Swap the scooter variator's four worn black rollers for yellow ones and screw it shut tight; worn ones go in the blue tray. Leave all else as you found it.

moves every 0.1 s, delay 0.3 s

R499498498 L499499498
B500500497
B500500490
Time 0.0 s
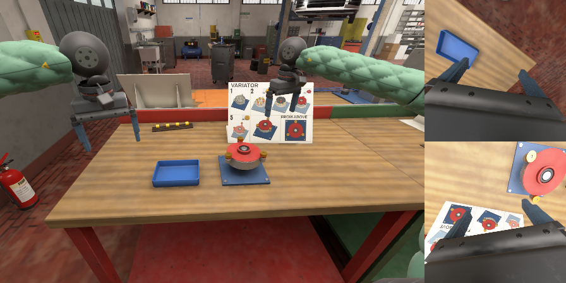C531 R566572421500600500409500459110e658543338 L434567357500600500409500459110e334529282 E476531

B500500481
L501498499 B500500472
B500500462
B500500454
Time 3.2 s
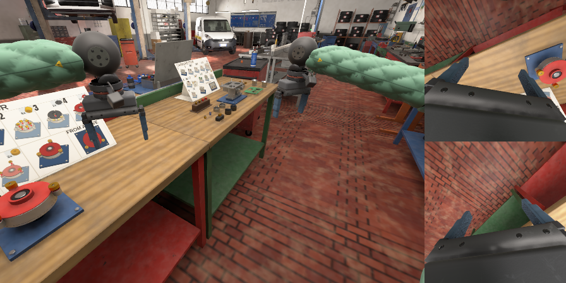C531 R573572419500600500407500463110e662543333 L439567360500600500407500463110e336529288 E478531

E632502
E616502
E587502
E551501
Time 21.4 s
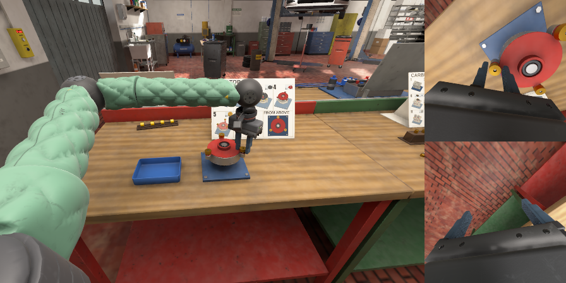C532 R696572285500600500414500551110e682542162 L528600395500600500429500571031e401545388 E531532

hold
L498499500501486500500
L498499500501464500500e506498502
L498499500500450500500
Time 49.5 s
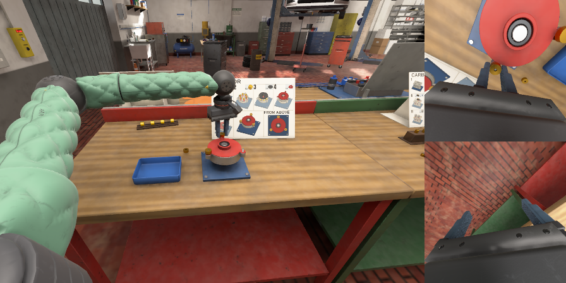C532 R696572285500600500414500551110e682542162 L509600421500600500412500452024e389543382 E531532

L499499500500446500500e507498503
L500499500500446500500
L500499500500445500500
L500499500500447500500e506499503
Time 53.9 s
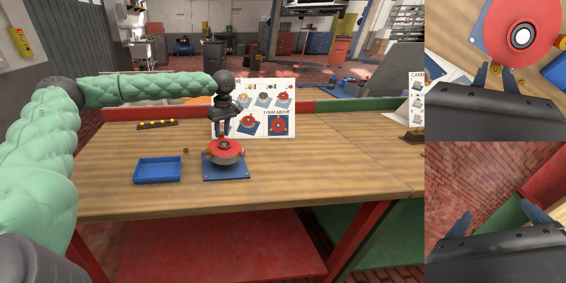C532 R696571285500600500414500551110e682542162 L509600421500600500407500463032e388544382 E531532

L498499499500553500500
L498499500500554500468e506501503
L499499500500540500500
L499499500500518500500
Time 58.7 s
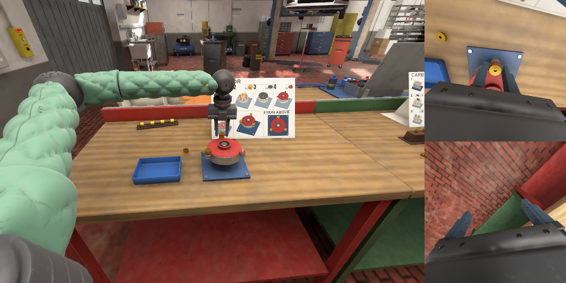C532 R696572285500600500414500551110e682542162 L509600421500600500599500486031e389541382 E531532

L499499500500554500500
L499498499500555500500
L498499499500554500500e506502503
L498499500500554499500
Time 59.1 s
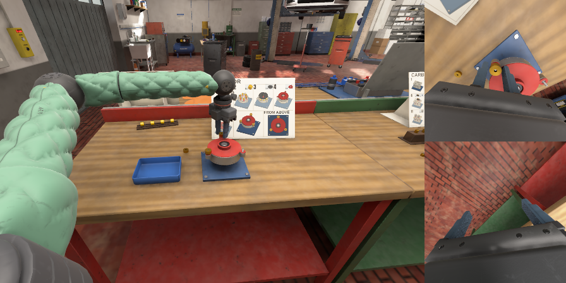C532 R696572285500600500414500551110e682542162 L509600421500600500558500418031e389541382 E531532

L499499500500553500500
L499499499500553500500e506501503
L499499499500554500500
L498499500500554500500
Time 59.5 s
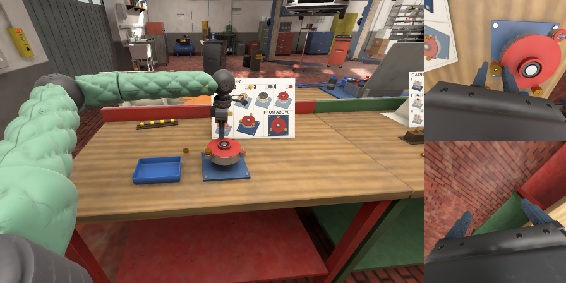C532 R696572285500600500414500551110e682542162 L509600421500600500480500402031e388542382 E531532

L498499500500554500500
L499499499500553500500e505503503
L499499499500553500500
L499498500500554500500e506500503
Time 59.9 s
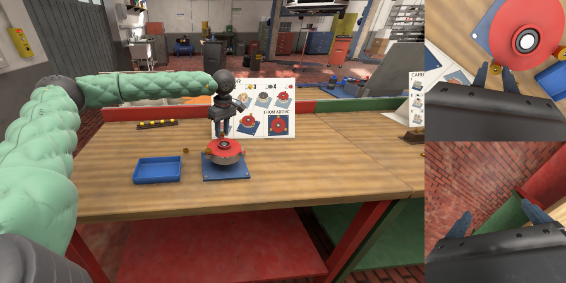C532 R696571285500600500414500551110e682542162 L509599421500600500420500439031e388543382 E531532

L498499500500553500500
L499499499500553500500
L499499499500553500469e506501503
L498499500500535500500
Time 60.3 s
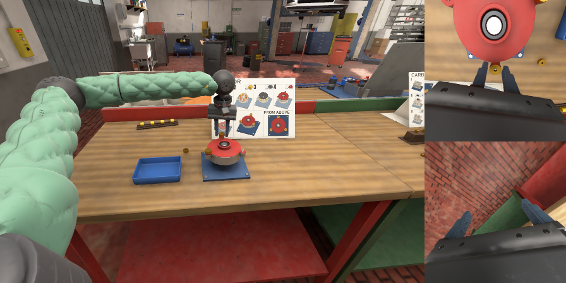C532 R696572285500600500414500551110e682542162 L509600421500600500403500525031e388544382 E531532

L498499500500513500500
hold
hold
L498499500500500500500
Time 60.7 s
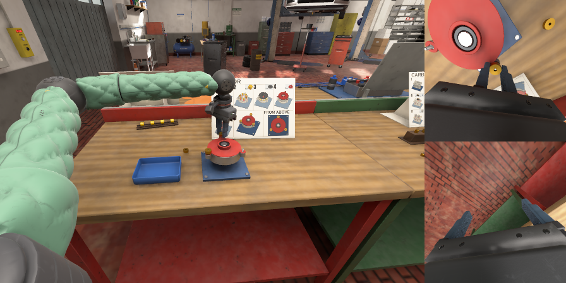C532 R696572285500600500414500551110e682542162 L509600421500600500437500577024e388544382 E531532

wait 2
L498499500500477500500
L498499500500455500500
L498499500500446500500e507498503
L498499499500445500500
L499499499500446500500
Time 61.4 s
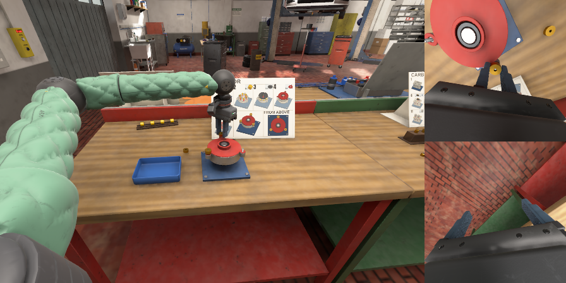C532 R696572285500600500414500551110e682542162 L509599421500600500421500561023e388544382 E531532

L499499499500446500500e506499503
L499499499500447500500
L499499499500447500500
L499499499500446500500e507498503
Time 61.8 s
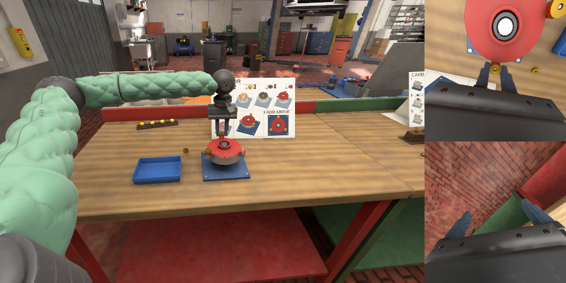C532 R696571285500600500414500551110e682542162 L509599421500600500401500484023e388544382 E531532

L499499500500445500500
L499499500500446500500
L499499500500447500500e504498502
L499499500500446500500
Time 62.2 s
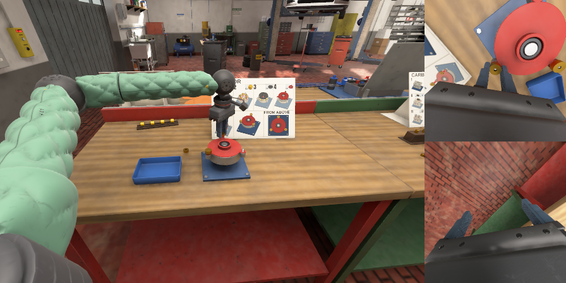C532 R696572285500600500414500551110e682542162 L509599421500600500444500417023e389543382 E531532

L499499500500445500500
L499499500500446499500e504499502
L499499500500447499500
L499499500500446500500e507497503
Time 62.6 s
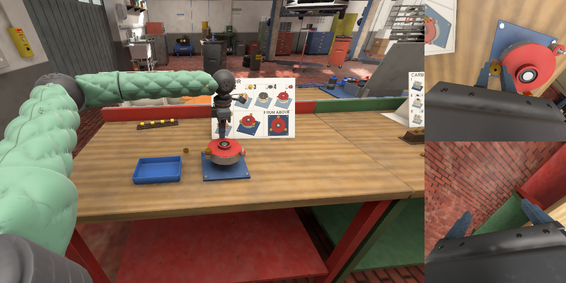C532 R696571285500600500414500551110e682542162 L509599421500600500522500402023e389542382 E531532

L499499500500446500500
L499499500500446500500
L499499501500446500500e507497503
L499499501500446500500
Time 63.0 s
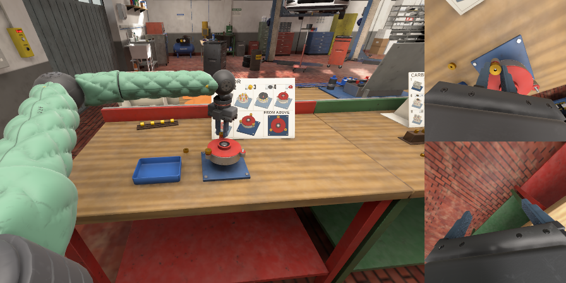C532 R696572285500600500414500551110e682542162 L509599421500600500586500449023e389541382 E531532

L499499501501446500500
L499499501501446500500e504499502
L499499501500447500500
L498499500500447500500e505497502
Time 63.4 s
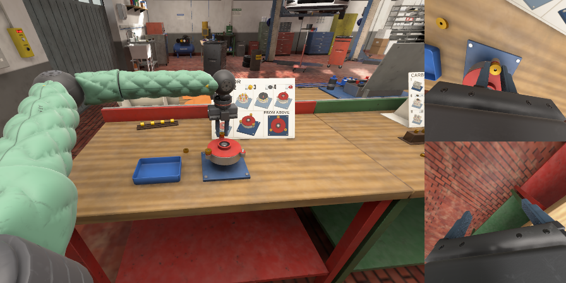C532 R696572285500600500414500551110e682542162 L509600421500600500596500528023e389540382 E531532

L498499500500446500510
L498499500500461500508
L498499500500482500500
hold
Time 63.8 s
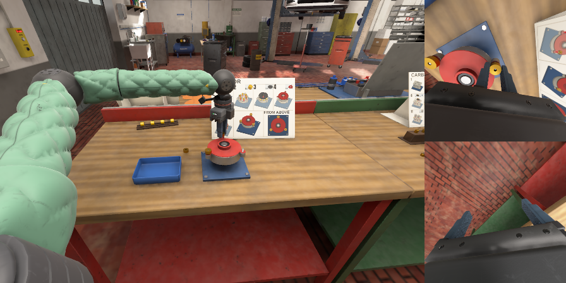C532 R696572285500600500414500551110e682542162 L509599421500600500545500589023e389539382 E531532

hold
L499499499501514500500
L499499500501536500500e506500503
L499499500500550500500
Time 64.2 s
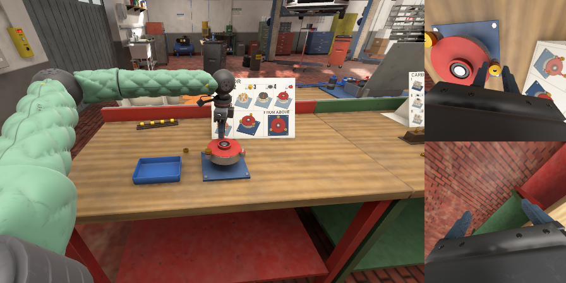C532 R696571285500600500414500551110e682542162 L509599421500600500521500598031e389539382 E531532

L499499500500555500500
L498499499500554500500e506502503
L498499499500555500500
L499498500500554500500
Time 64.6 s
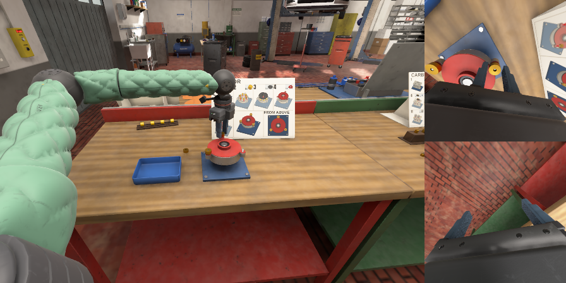C532 R696572285500600500414500551110e682542162 L510599421500600500569500572031e389539382 E531532

L498499500500553500500e505503503
L499499500500554500500
L499499499500555500500
L498499499500553500500e506502503
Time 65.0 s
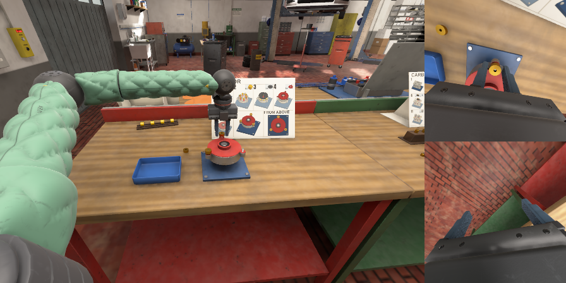C532 R696572285500600500414500551110e682542162 L509599421500600500600500499031e389540382 E531532

L498499499500554499500
L499499499500553499500
L498500500500554500500e505504503
L499498500500554500500
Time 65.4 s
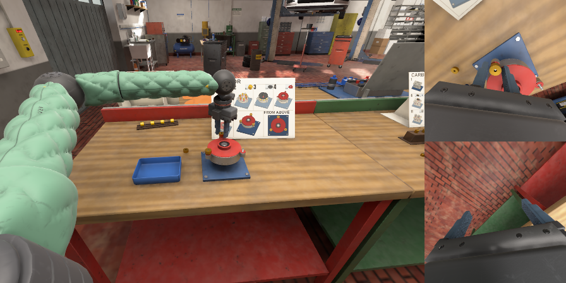C532 R696572285500600500414500551110e682542162 L509599421500600500567500426031e389541382 E531532

L499498500500553500500e506501503
L499499499500554500500
L499499499500554500500
L498499499500555500500e505504503
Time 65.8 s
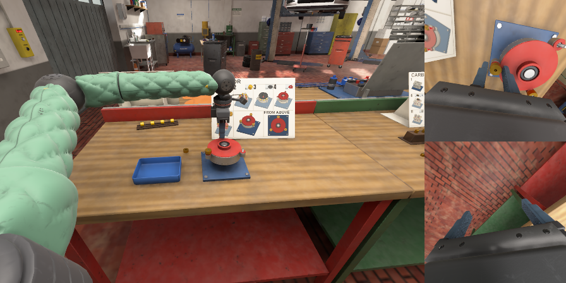C532 R696572285500600500414500551110e682542162 L509599421500600500493500400031e389542382 E531532

L498499500500555500500
L499499500500554500500e506501503
L499499500500554500500
L499498500500553500500
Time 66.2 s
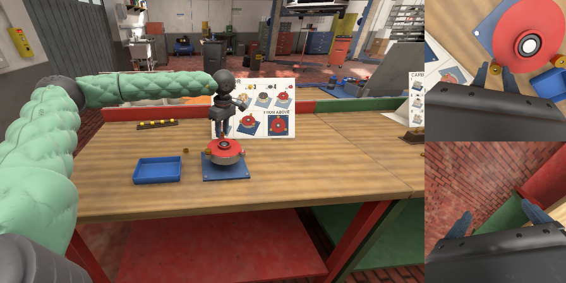C532 R696572285500600500414500551110e682543162 L509599421500600500422500437031e388543382 E531532

L498499499500553500500e506501503
L498499499500554500500
L498499500500554500500
L499500500500547500469
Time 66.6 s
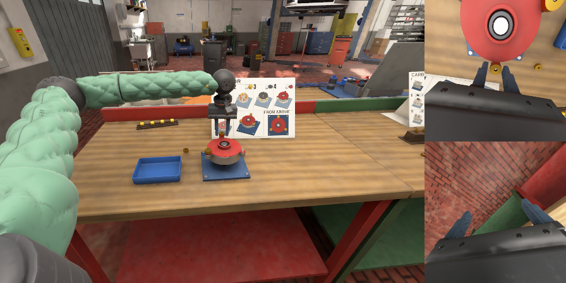C532 R696571285500600500414500551110e682542162 L509599421500600500401500514031e389544382 E531532

L499499500500527500500
L499499499500509500500
hold
hold
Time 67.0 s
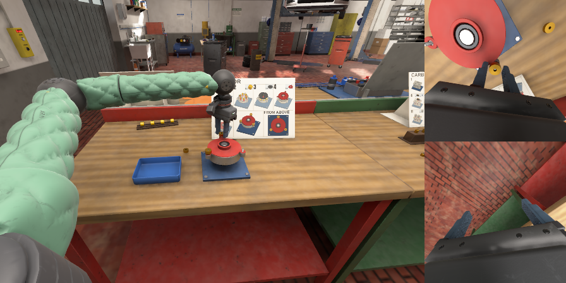C532 R696572285500600500414500551110e682542162 L509599421500600500435500576031e388545382 E531532

hold
L498499500500493500500e504498502
L498499500500473500500
L498499499500454500500
L498499499500447500500e504499502
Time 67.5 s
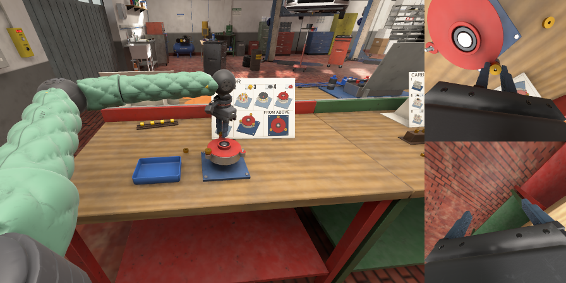C532 R696572285500600500414500551110e682542162 L509599421500600500436500577024e388545382 E531532

L498499499500447500500
L499499499500447500500e507497503
L499499499500447500500
L499499499500446500500
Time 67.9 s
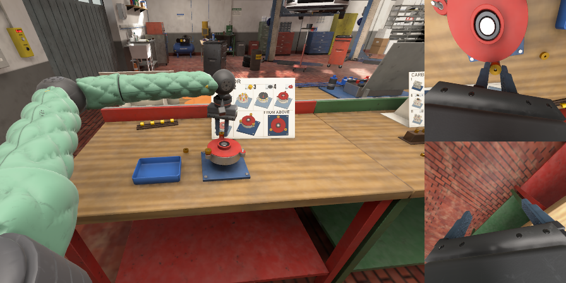C532 R696572285500600500414500551110e682542162 L509599421500600500405500530024e388544382 E531532

L499499499500446500500e504498502
L499499499500445500500
L499499499500447500500
L499499500500446500500e506500503
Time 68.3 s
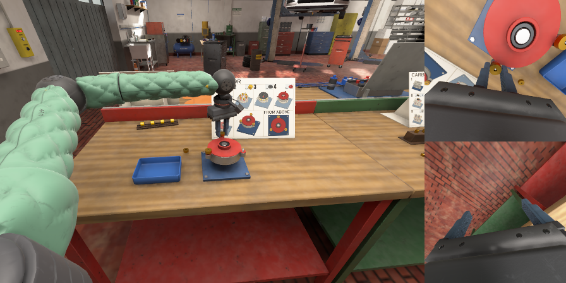C532 R696571285500600500414500551110e682542162 L509599421500600500418500443024e389543382 E531532

L499499500500447500500
L499499500500446500500e507497503
L499499500500446500500
L499499500500446500500
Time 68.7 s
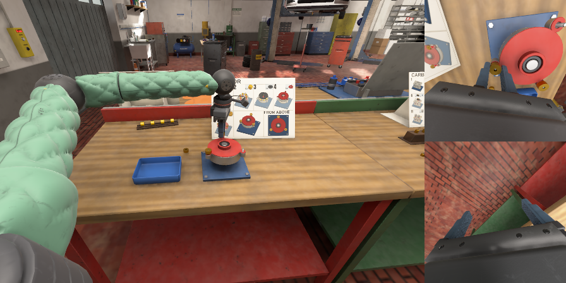C532 R696571285500600500414500551110e682542162 L509599421500600500486500401024e389543382 E531532

L499499500500446500500e507498503
L499499500500446500500
L499499501500447500500
L499499501500445500500e507497503
